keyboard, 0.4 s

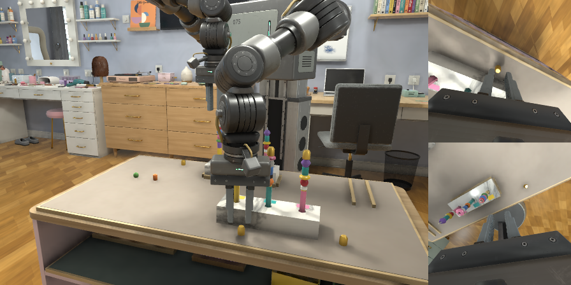R 3 140 966, 0 100 1, -84 0 54, 24. L 51 302 580, 0 100 0, -100 0 10, 24. Base. Camera 355, 0 25 97, 100 0 0

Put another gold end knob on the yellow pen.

L> d2 f21 s2
